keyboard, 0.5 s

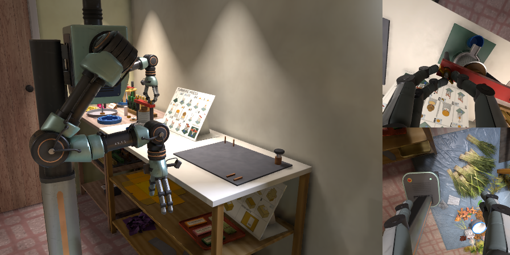R -105 528 991, 3 100 -6, 43 -6 -90, 126, tips 0 -75 146, 12 74 147, -12 74 147. L -233 367 1905, 1 100 0, -82 1 57, 13, tips 0 18 146, 12 -22 148, -12 -3 142. Base. Camera 1426, 0 27 96, 100 -1 0

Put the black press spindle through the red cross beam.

L> a1 r2 z15 thumb 0 2 0 index 0 2 -1 middle 0 -8 2
